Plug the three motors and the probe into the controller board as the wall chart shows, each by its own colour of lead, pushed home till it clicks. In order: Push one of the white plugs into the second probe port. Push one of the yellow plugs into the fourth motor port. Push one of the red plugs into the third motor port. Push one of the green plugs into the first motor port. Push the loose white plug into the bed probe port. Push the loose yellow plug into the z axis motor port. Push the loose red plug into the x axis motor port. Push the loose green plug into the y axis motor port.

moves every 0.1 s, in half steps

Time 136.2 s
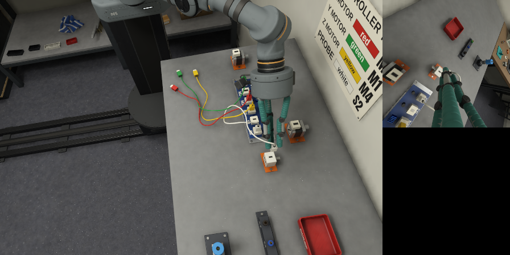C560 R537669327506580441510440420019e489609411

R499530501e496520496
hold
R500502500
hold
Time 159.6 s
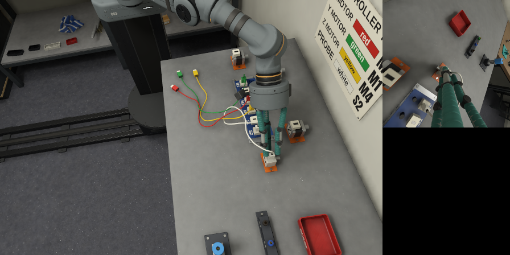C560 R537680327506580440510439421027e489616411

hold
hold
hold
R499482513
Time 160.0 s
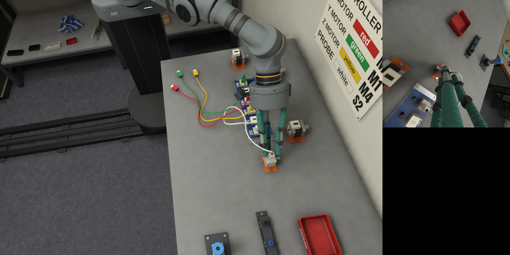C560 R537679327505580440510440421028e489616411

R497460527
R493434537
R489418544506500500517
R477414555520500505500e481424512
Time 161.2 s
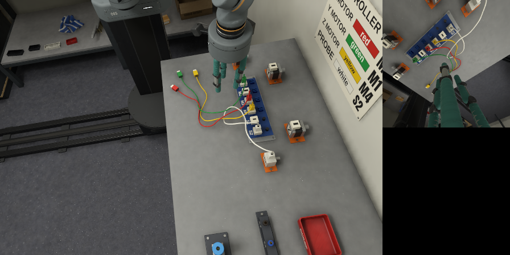C560 R506653373495599510518511402045e471581410

R420500590553498511500
R424512591553496511500
R429526592556496510500
R440548583556498510500
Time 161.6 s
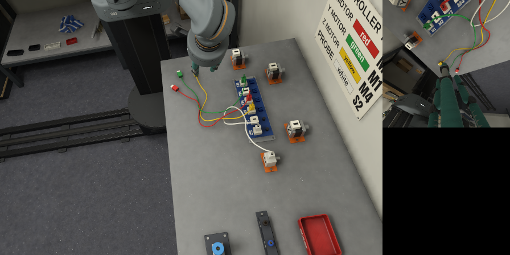C560 R490657392489588546519548414045e465581405

R451568574553498511500
R466580564541496508500
R479578549526498505500
R489562536511500502500
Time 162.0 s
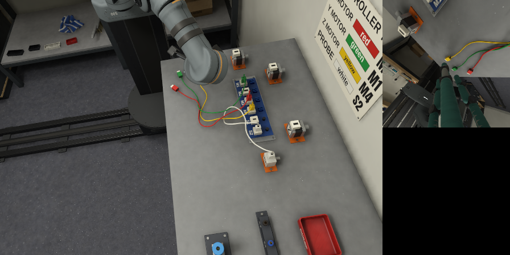C560 R484673405484572568517570430045e465594399

R494542521
R499520510
R500506503
hold
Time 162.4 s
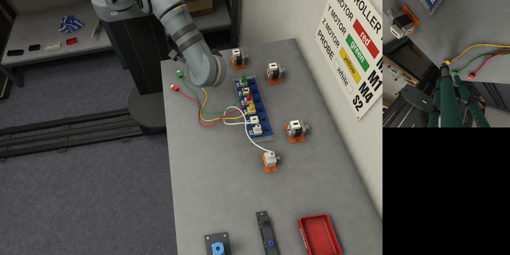C560 R483677407484572568517569430045e466595398

hold
R500516508500500500484
R501532520
R500544530500498500500
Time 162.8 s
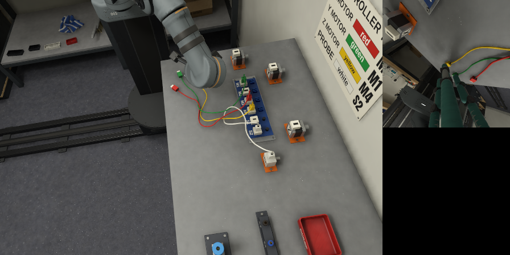C560 R484682410484572568517570430035e466596399

R498548531
R498542526
R498528517500500500495
R498514509
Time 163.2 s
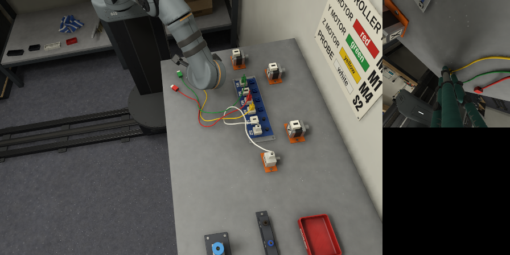C560 R483690415483571568517570431024e469598399

R499506501
hold
R499502499500500500483
hold
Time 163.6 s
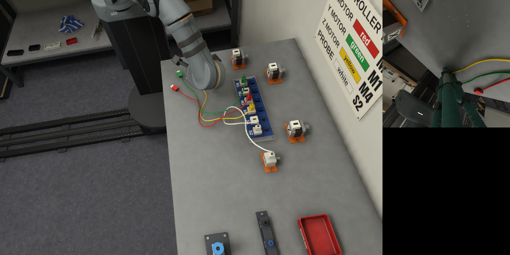C560 R483690415483572568518570431021e469598399

hold
R500500500
hold
hold
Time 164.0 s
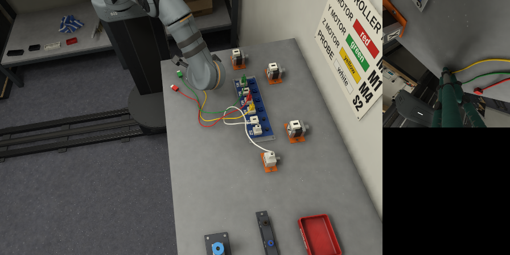C560 R483690415483572568518570431019e468598399

hold
hold
hold
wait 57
R507478490
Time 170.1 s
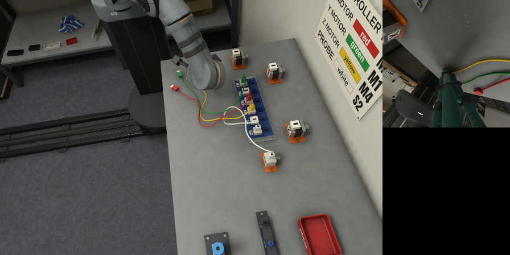C560 R483690415483571568517570431019e469598399

R515454481497500500500
R524430468489500498500
R535412459479500497500
R542402452462502495500
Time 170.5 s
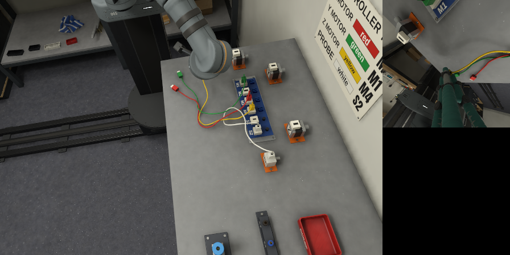C560 R489673406485580558518560422019e468589403

R547402449449502491500
R557412444444502490500
R571428438443502491500
R585456429443502491500e516474550
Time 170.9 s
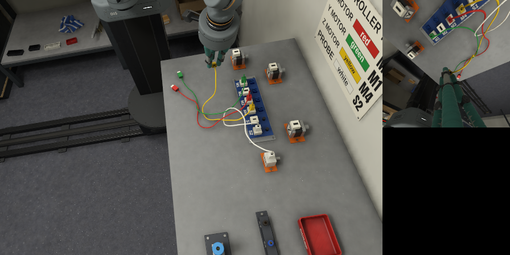C560 R503655393492598520519521404019e466571416

R597480427442502490500
R600496424440504488500
R604504422440504488500
R607508422440502488500
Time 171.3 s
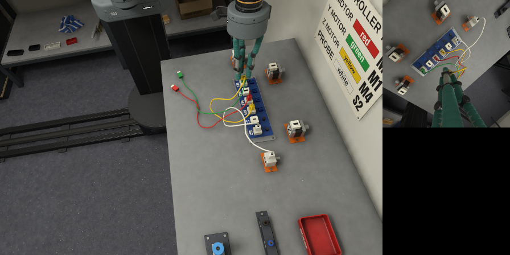C560 R524654376498597477517478404019e475572425

R607508422437502488500
R606506423439502487500
R603508426443500488500
R593514431451500491500
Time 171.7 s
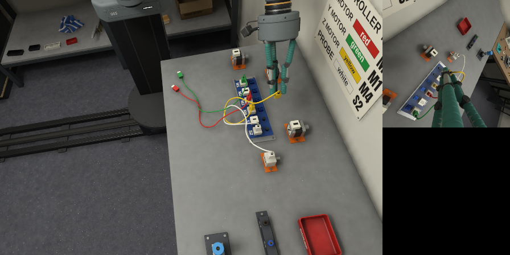C560 R546655360504580440512440421019e489582430

R581522439461500492500
R564540451477500495500
R547558461489500498500
R526562478
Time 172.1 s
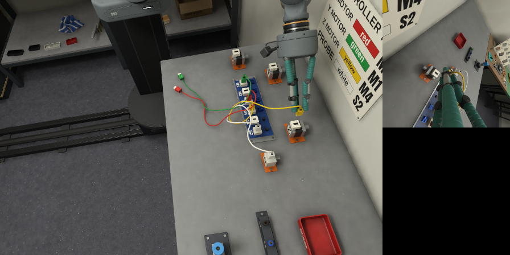C560 R558664351506570429509429431019e502601431

R508554491
R498530496
hold
R499504501
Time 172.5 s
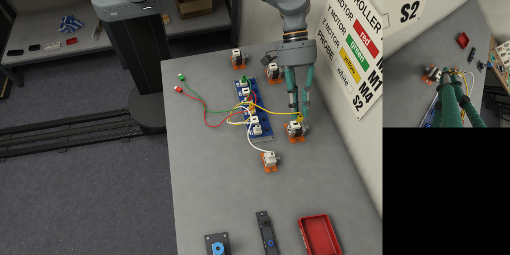C560 R559669350506569428509428431019e503606430

hold
hold
hold
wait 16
R500504500
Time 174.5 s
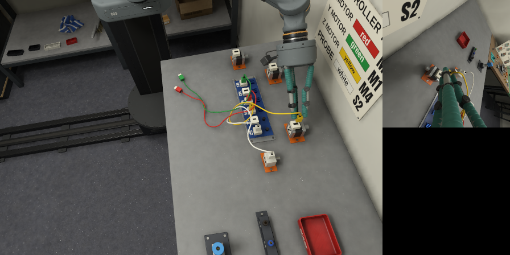C560 R559669350506570428510428431019e503606430

R499508501499500501500
R500510503
R499510504
R500508503
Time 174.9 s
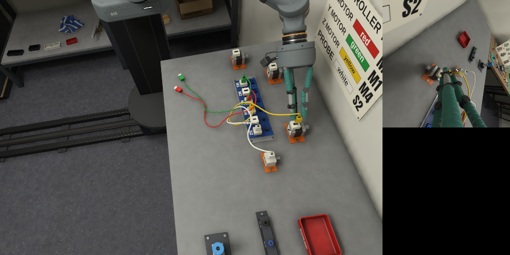C560 R559671351506569428510428431019e503607430

R499508501
R499510501
R500510500
R500510500
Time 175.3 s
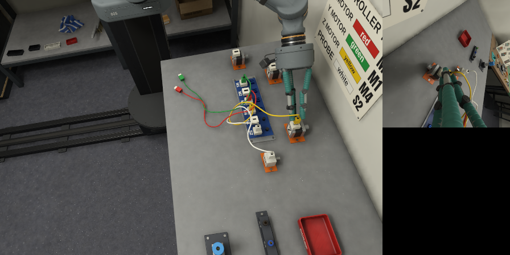C560 R559673351506569428510428431019e503608430

R501510501
R500514500
R499516501
R497518500
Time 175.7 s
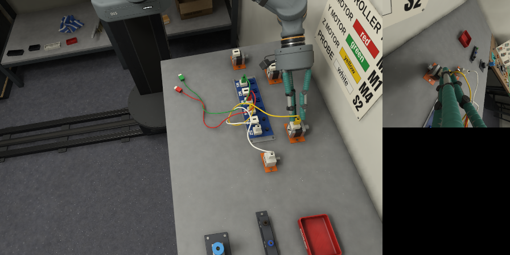C560 R559674351506568427510427432019e504609430

R497522500
R497524500
R497528500
R496530499
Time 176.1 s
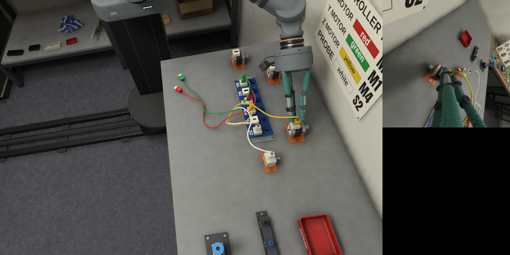C560 R559676351506568427510427433019e504610430

R496526499
R496528499
hold
hold
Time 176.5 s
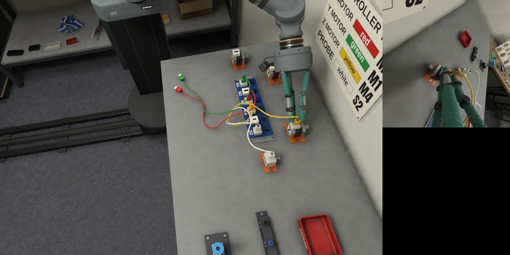C560 R559676351507567426509426433019e504611430

hold
hold
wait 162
R497520500
R499512499
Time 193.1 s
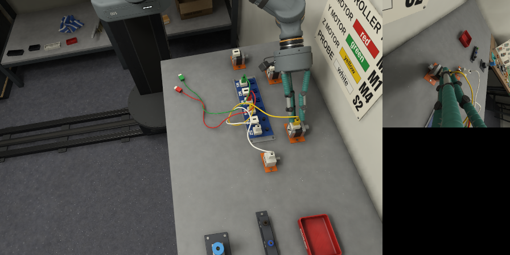C560 R559676351506568427509426433019e504610430

R499506499
R500502500504500501510
R500500500501500501509
hold
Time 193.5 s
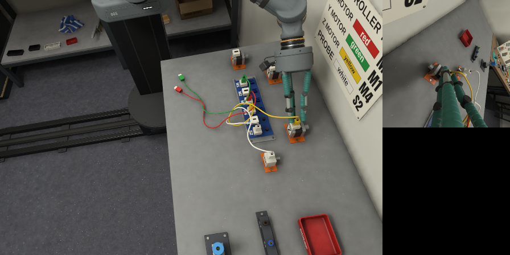C560 R559676351506569428510428432028e504610430

hold
R499500501
hold
hold
hold
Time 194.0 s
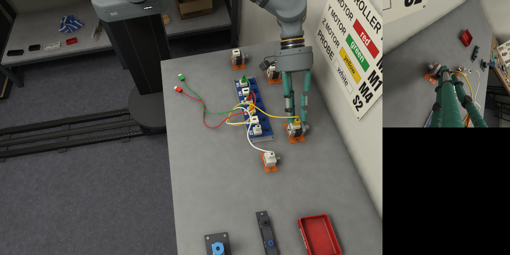C560 R559675351506569428510428432028e504609430

R499484516
R497462533
R495432544503500500500
R486412547507498504517
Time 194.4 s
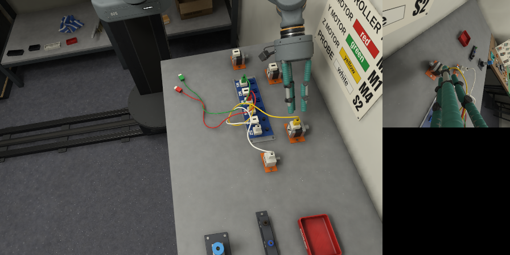C560 R558667357506569428510428431028e502600433

R459412547522492512500
R427426544536488520500
R397450535548484525500
R381476535554482528500
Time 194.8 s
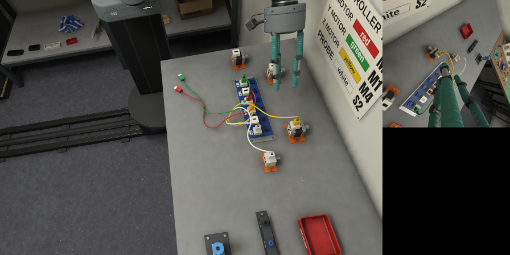C560 R544651367502584446524447419045e491580433

R375492532554480528500
R375496532555480526500
R375496532556482527500
R377496531555482529500
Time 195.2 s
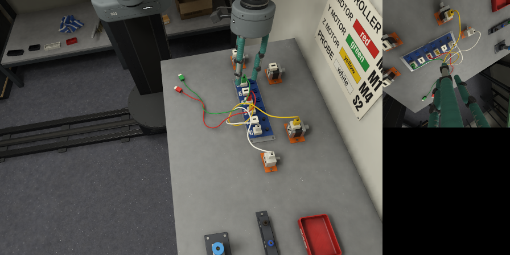C560 R517649374490598482544488411045e479574423

R380500530554480528500
R380504530554480528500
R381518532555482529500
R388536536555482529500
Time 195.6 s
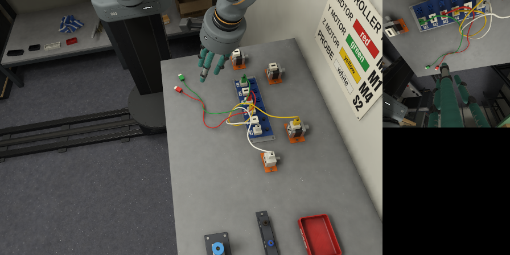C560 R491650381471594517554531422045e475580412

R404562537554480528500
R419582537551482528500
R439592536539486522500
R457592531526490516500
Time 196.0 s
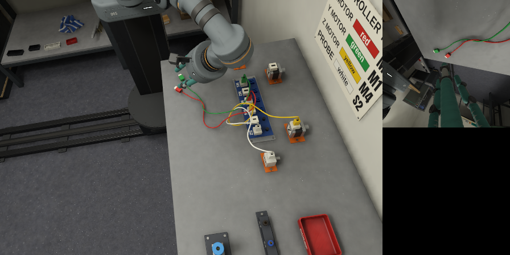C560 R474667389451576544554565447045e476598403

R470568524513494507500
R481544515504498501500
R492522506
hold
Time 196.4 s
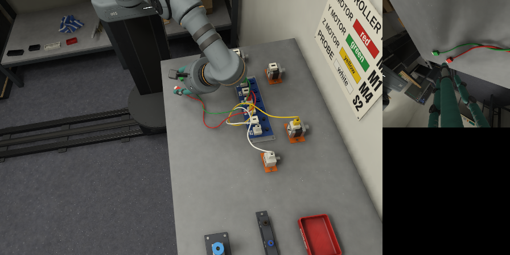C560 R469678392448571547553570453045e476602401

hold
hold
R500516506503498506484
R500532511509494511500
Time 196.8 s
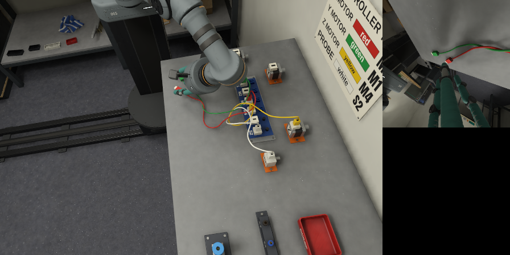C560 R469679393447570547553571453044e477604401

R501544517513492515500
R497548519512492516500
R492540517507494510500
R492526512503498503495
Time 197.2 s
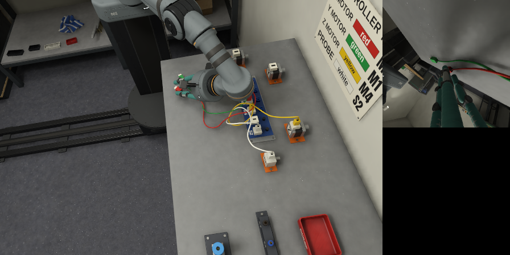C560 R469688397438560550547580463029e481621403

R494514503
hold
R501502499
R501502499500500500483
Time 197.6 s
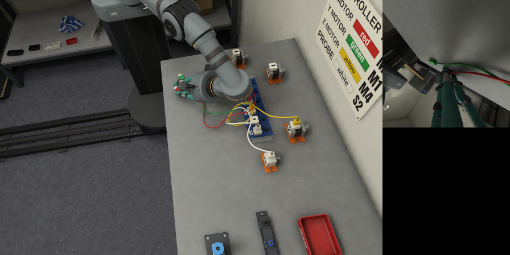C560 R468690397437560550547580463024e481622402

hold
hold
hold
hold
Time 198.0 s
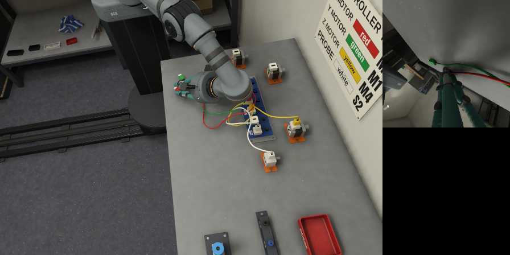C560 R468690397437560550547580463019e481622403

hold
hold
hold
hold
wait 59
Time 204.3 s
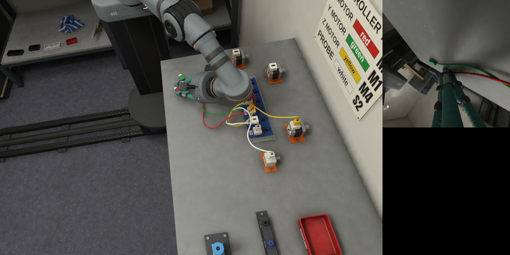C560 R468690397437560550547580463019e481622403

R510480501
R521456501497500497500
R533438506486506492500
R542426514475512485500
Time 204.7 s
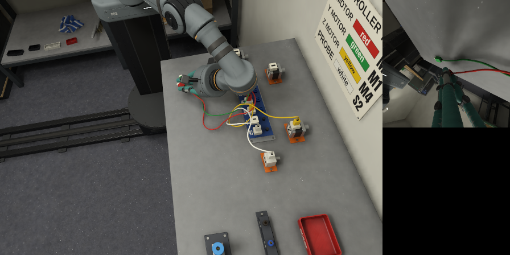C560 R473682397440564548548577458019e482612404

R546422515468520476500
R547424516462528468500
R549428518459532465500
R550430522459534468500
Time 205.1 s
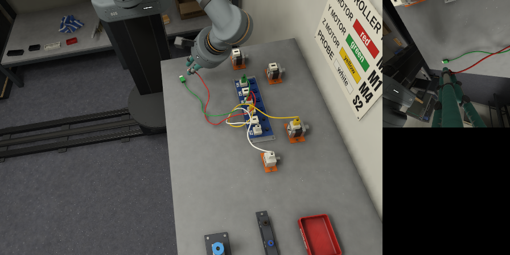C560 R483666401464586535552550431019e473578414

R556440530456532471500
R558452537452530472500
R558468543448526477500
R554480544447524481500
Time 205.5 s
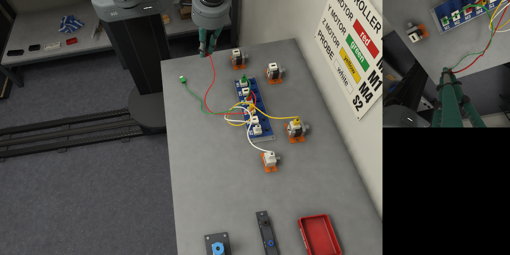C560 R496655408488599506541510409019e462557435

R550492546447520484500
R549500545447518484500
R547504543448518482500
R546504545450516481500
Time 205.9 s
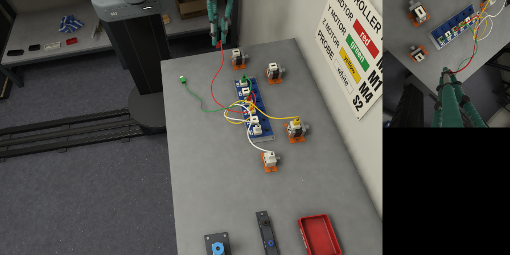C560 R507654418499595468526469409019e461551455

R546506545452516481500
R549508545458516481500
R549524545471512484500
R544542543484506491500
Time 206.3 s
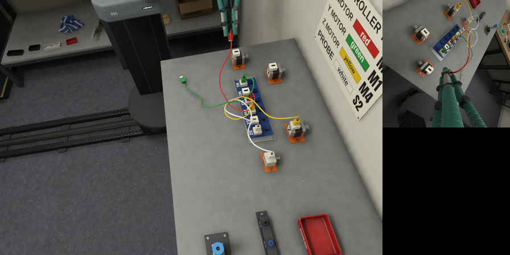C560 R517657429505581441512441420019e474553470

R530550530
R513546512
R503530503
R499512499501500499500
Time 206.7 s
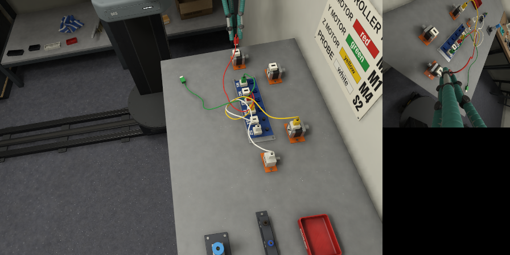C560 R521667433506579439511439422019e485559474

hold
hold
hold
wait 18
R500502500
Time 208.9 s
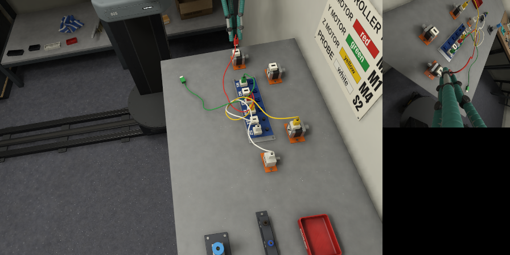C560 R521667433506579439510439421019e485559474

R501508499
R501510499
R501510499
R501510499
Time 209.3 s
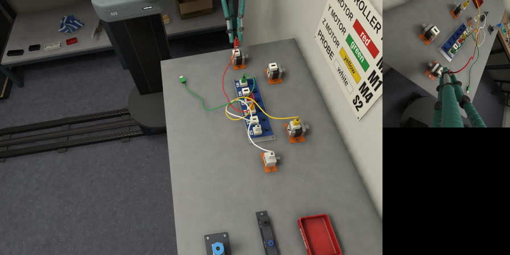C560 R521669432506579439510439422019e486560474

R501510499
R501510499
R501510499
R500510500
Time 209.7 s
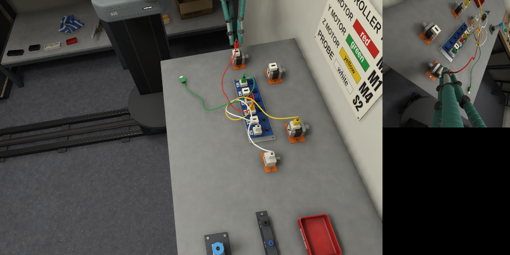C560 R521671432506579439510439421019e488562474

R500510500
R500510500
R500510500
R500510500
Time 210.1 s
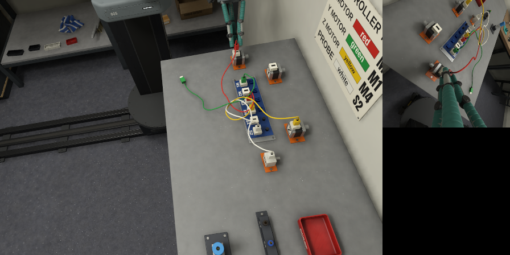C560 R521673432506579439510439421019e489563474

R500510500
R500512500
R499514499500500500500
R499518499
